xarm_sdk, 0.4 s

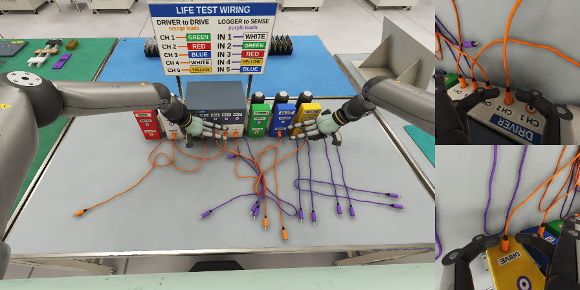R 637 -394 49, 13 44 -89, -10 90 43, 23, tips 0 -22 129, 23 98 133, 0 19 130, -23 102 130. L 649 34 47, 14 -42 -90, 14 91 -40, 23, tips 0 21 129, 23 -102 129, 0 -20 130, -23 -101 130. Base. Head -2 53. Camera 132 -4 697, 60 -2 -80, -3 -100 0
right.set_servo_cartesian([637.0, -394.2, 48.8, 154.4, 9.3, -178.0])
right.set_gripper_position(157)
right.move_thumb(0.0, -21.5, 128.6)
right.move_index(23.0, 98.4, 132.8)
right.move_middle(0.0, 19.4, 130.3)
right.move_ring(-23.0, 101.7, 129.8)
left.set_servo_cartesian([648.9, 34.1, 46.7, -156.1, 10.7, 176.1])
left.set_gripper_position(157)
left.move_thumb(0.0, 21.3, 128.6)
left.move_index(23.0, -102.1, 129.4)
left.move_middle(0.0, -19.7, 130.5)
left.move_ring(-23.0, -101.3, 130.4)
base.move(0.0, 0.0, 0.0)
head.move(-1.9, 53.1)

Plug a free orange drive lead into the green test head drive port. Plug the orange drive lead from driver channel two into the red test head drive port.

right.set_servo_cartesian([553.1, -380.9, 74.9, 155.6, 9.7, -165.8])
right.move_thumb(0.0, -22.0, 128.5)
right.move_index(23.0, 102.2, 129.3)
right.move_middle(0.0, 19.5, 130.1)
right.move_ring(-23.0, 102.1, 129.4)
left.set_servo_cartesian([579.0, 59.3, 72.8, -156.8, 10.8, 181.2])
left.move_thumb(0.0, 21.1, 128.6)
left.move_index(23.0, -102.3, 129.4)
left.move_middle(0.0, -20.1, 130.8)
left.move_ring(-23.0, -103.3, 128.4)
base.move(0.1, 0.0, 0.0)
